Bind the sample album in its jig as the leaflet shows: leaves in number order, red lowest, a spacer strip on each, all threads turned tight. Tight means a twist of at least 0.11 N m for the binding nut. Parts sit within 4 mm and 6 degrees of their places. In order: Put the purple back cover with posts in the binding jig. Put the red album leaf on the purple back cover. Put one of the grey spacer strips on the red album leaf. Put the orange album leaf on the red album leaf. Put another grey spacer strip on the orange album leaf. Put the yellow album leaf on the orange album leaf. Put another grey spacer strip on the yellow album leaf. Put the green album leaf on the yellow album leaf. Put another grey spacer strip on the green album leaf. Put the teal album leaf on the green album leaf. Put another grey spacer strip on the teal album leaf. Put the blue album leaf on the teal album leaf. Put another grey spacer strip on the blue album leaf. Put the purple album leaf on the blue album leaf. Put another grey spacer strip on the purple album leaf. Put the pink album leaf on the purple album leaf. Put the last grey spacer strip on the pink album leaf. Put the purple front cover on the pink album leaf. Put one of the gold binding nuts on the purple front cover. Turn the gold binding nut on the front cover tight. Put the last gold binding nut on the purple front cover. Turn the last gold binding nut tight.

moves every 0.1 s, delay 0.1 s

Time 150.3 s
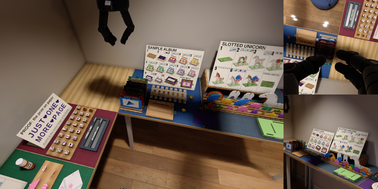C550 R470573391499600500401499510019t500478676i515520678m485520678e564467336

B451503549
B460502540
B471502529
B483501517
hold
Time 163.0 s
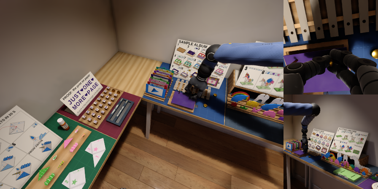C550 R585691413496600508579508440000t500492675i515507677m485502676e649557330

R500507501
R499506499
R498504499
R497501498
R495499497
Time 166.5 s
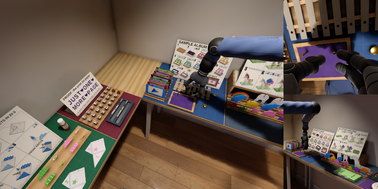C550 R582681413489599505583512446018t500479676i515519678m485519678e650552329

R484479502501475503500t500504500i500495500m500495500
R479476504502471502500t500504500i500496500m500496500
R476477505503469501500t500501500i500499500m500498500
R473478505504468500500t500505498i500495498m500495498e482482514
R470480506504467499500t500501500i500499500m500498500e476480518
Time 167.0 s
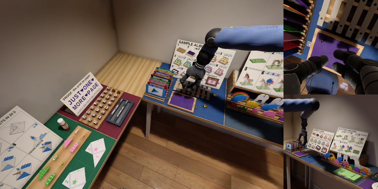C550 R570670416485599503599515499007t500484676i515514678m485514678e644543333

R468482507504468497500t500505499i500496499m500496499
R467485507504470496500t500507497i500494498m500494498
R467488506504472495500t500499500i500499500m500501500
R468490507504475494500t500496502i500503501m500504501
R468492507503477494500
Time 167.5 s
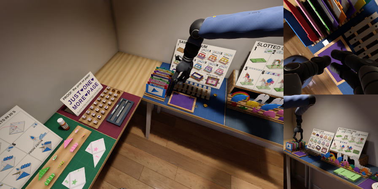C550 R553662420492600503585505553002t500487675i515511677m485511677e628532344

R468495506503478494500
R467496507503480494500
R467497507502482494500
R468499506502483494500e459492518
R468501506503485495500e456483515
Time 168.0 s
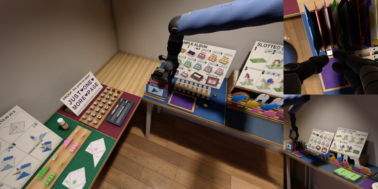C550 R536661425501600506559495581006t500485676i515513678m485513678e608527354

R469502506502487496500e450473512
R473501505502489497500e449470509
R480500503501492499500e461477505
R487499502501495500500e475487503
R494500501e488497502
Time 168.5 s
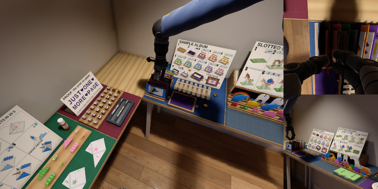C550 R525663428505600509543490590006t500485676i515513678m485513678e586512359

Re497501501
hold
hold
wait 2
R499498498
R499498498
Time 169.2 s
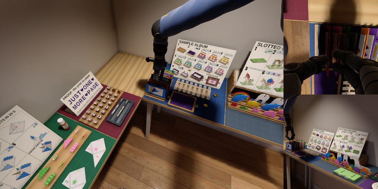C550 R524663428504599509543490590006t500485676i515513678m485513678e585512359

hold
hold
R498507499
R497515499
R497517500
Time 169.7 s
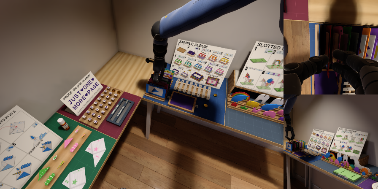C550 R523666428504600509543490590006t500485676i515513678m485513678e584514360

R498514500
R499512498
R499510498
R499507498
R498503497
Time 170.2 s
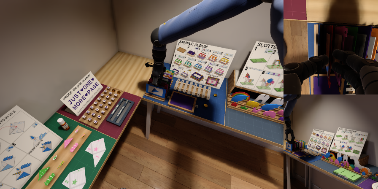C550 R523673428504599509543490590006t500485676i515513678m485513678e583519361

R498501496
R498501496
R498502498
R498502499
R499503499
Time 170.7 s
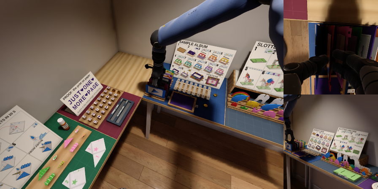C550 R523675427504599509543490590006t500485676i515513678m485513678e583520362

R499502499
R499501499
R499499499
Rt500505500i500496500m500496500
hold
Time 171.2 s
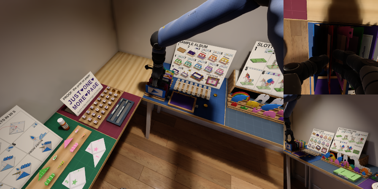C550 R523676427504599509543490590005t500486677i515513678m485513678e583521362

Rt500505500i500496500m500495500
Rt500504498i500498499m500497499
Rt500513493i500490495m500490495
Rt500522488i500483492m500483492
Rt500524487i500482491m500481491
hold
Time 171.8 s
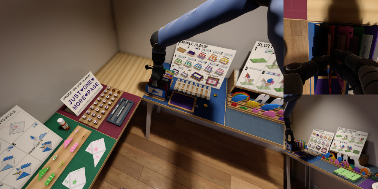C550 R523676427504599509543490590000t500490676i515510677m485510678e583521362

hold
R499495499i500482492
R499490499500499500500
R499478500497499501500e498488497
R500466500493500503500e494476494
R500455500492501503500e492467491
R501449500493501503500e494465489
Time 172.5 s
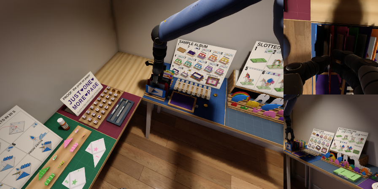C550 R523665427501600503542497591000t500490676i515510677m485510677e582509358

R507448498498505503500e510468485
R515452496504511503500e527470480
R527462491510519504500e544474474
R535472488514525505500e559483470
R535481485516529507500e565496470
